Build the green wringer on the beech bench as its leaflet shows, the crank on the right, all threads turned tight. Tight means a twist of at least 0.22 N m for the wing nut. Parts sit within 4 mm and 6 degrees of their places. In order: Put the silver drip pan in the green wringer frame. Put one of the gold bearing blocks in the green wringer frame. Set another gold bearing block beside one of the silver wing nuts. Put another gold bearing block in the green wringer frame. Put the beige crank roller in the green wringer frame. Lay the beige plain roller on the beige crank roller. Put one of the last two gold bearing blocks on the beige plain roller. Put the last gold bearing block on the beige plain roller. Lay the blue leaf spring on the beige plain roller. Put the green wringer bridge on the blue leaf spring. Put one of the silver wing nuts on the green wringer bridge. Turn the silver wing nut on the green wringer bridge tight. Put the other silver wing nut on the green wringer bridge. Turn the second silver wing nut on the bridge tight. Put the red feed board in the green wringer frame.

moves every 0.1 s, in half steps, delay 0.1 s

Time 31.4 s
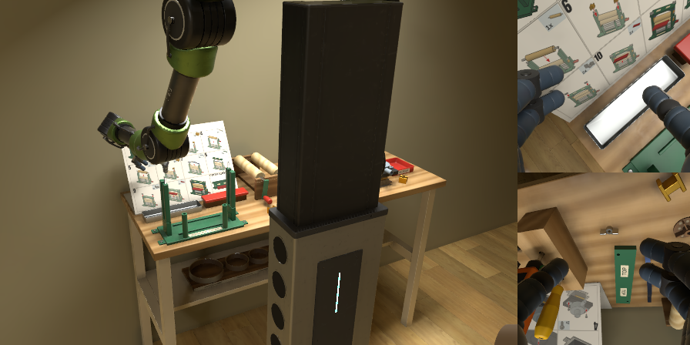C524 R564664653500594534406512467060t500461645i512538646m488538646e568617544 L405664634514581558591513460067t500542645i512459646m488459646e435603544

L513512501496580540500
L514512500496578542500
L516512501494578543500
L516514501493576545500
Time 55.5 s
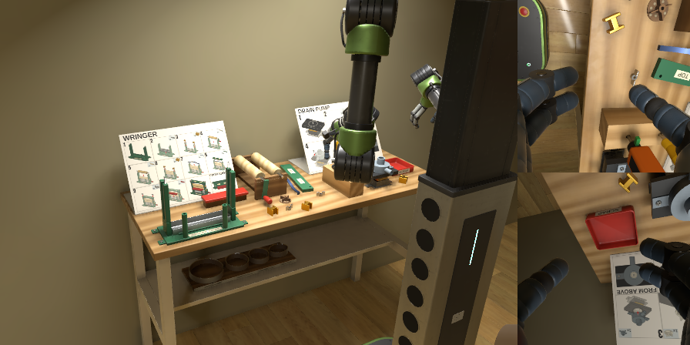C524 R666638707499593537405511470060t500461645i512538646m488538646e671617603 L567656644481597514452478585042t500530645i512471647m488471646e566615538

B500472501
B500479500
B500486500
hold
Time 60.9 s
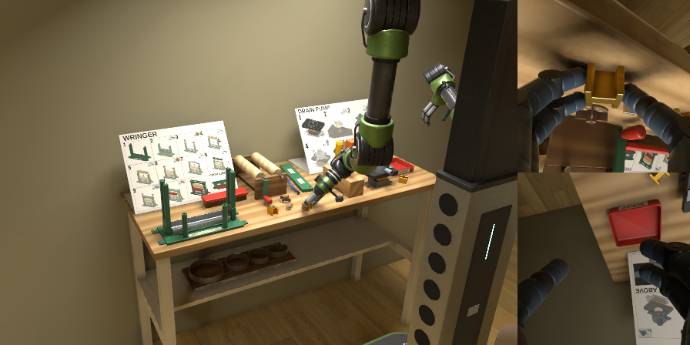C524 R675638713499593537405511470060t500461645i512538646m488538646e679617608 L544703648453583531446501416027t500522646i512478646m488479647e580617568

Lt500492496i500503498m500505497
Lt500486494i500507497m500509497
Lt500488495m500510497
Lt500488496i500511498m500512497
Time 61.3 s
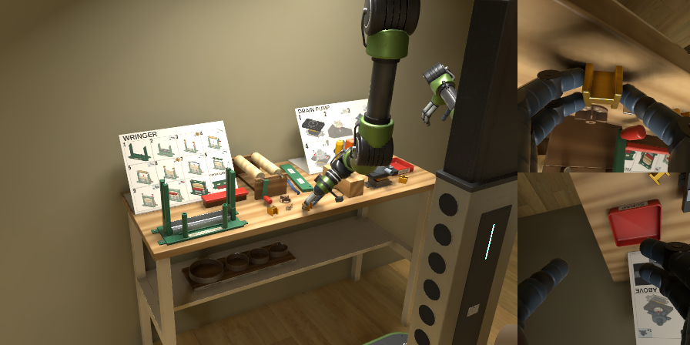C524 R675638713499593537405511470060t500461645i512538646m488538646e679617608 L544703648453583531446501416025t500520644i512477645m488478646e580617568

hold
L499496496
L499488496497500499500
L495472493
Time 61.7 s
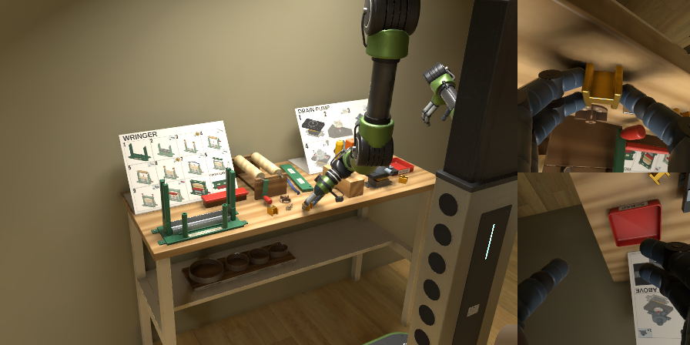C524 R675638713499593537405511470060t500461645i512538646m488538646e679617608 L544703647453583530446500416024t500520644i512478646m488479646e580617568

L491452494t500493498i500506498m500508498
L474436487
L451424478500504500500t500492498
L427418468500508500500t500490497i500508497m500510497
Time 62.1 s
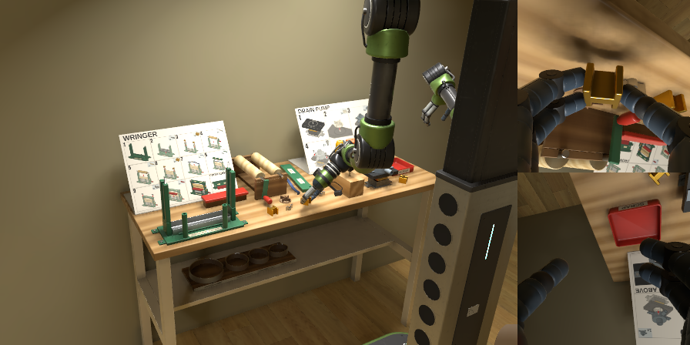C524 R675638713499593537405511470060t500461645i512538646m488538646e679617608 L540694646454583530445500416025t500521644i512478646m488479646e580618562

L411416459501510502500t500489496i500509497m500511497
L403416455501512502500t500488496
L399416453501512502500t500487495i500510497m500512496
L398414454501512502500t500487496
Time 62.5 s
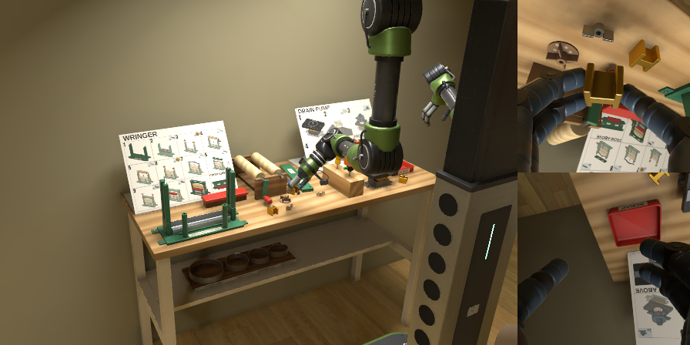C524 R675638713499593537405511470060t500461645i512538646m488538646e679617608 L525680639457584533440501420024t500520644i512479646m488479646e583617553

L398414454501512502500
L398414454499514503500
L399414453499514503500
L398414454499516503500
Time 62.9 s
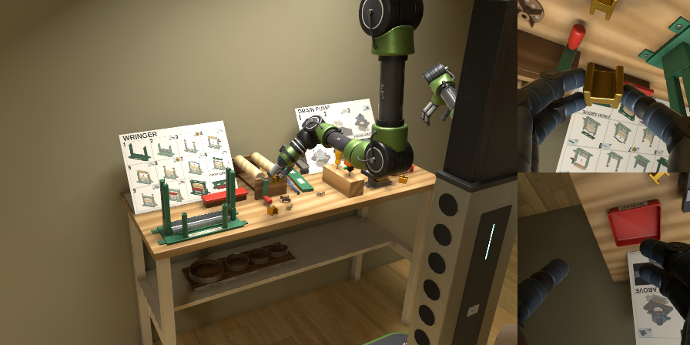C524 R675638713499593537405511470060t500461645i512538646m488538646e679617608 L507666631460584537433501425024t500520645i512479646m488479646e588616551

L396416455501514502500
L392420453501514502500
L390428450499514503500
L386438448499516503500
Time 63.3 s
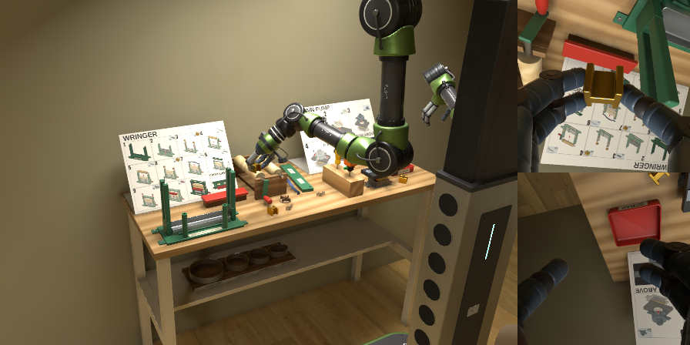C524 R675638713499593537405511470060t500461645i512538646m488538646e679617608 L490653624463584541427501432024t500520645i512479646m488479646e588617557

L382450445499516503500
L376464444501516502500
L375476443501514502500
L374486441499514503500
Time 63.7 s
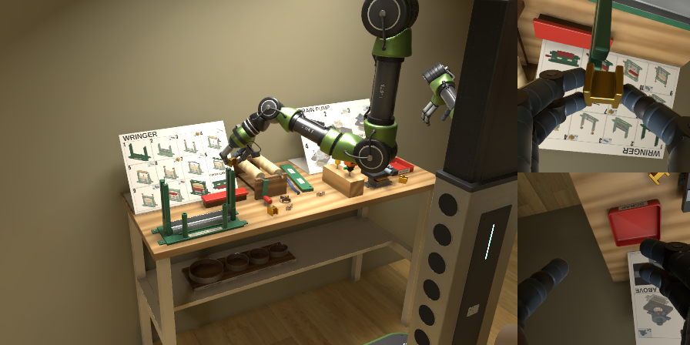C524 R675638713499593537405511470060t500461645i512538646m488538646e679617608 L469646615467583544421501439024t500520645i512479646m488479646e578618565

L373492442499514503500
L373496442499514503500
L373496442501512502500
L375498443501512502500
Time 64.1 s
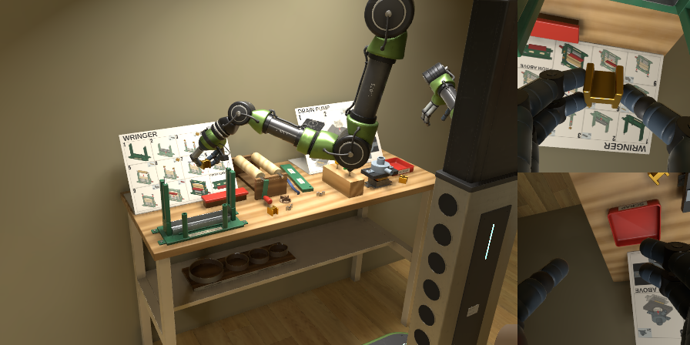C524 R675638713499593537405511470060t500461645i512538646m488538646e679617608 L448646606470583547416501446024t500520645i512479646m488479646e561616568

L378498443500510500500
L388500446498510501500
L402502453498508501500
L427510465
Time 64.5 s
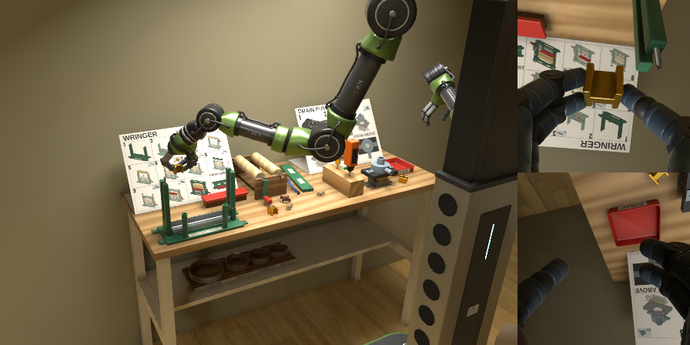C524 R675638713499593537405511470060t500461645i512538646m488538646e679617608 L428647597474583549413501451024t500520645i512479646m488479646e543610568

L455520477
L478524489
L494520495
L499512498
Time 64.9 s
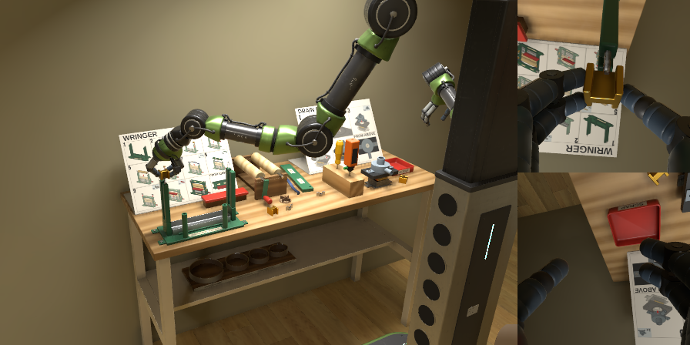C524 R675638713499593537405511470060t500461645i512538646m488538646e679617608 L421650594474583549412500452024t500520645i512479646m488479646e538607567

hold
hold
hold
hold
hold
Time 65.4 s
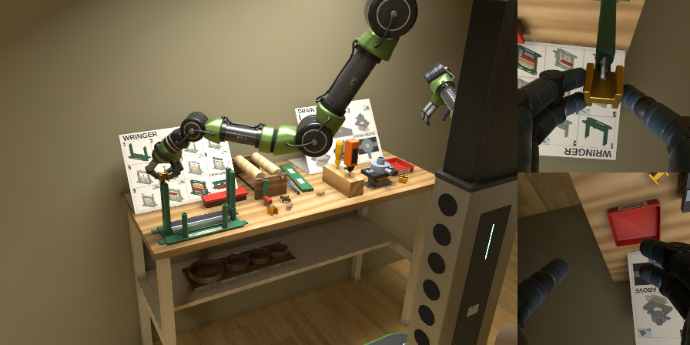C524 R675638713499593537405511470060t500461645i512538646m488538646e679617608 L421651594474583549412500452024t500520645i512479646m488479646e538607567

L506496501
hold
hold
hold
hold
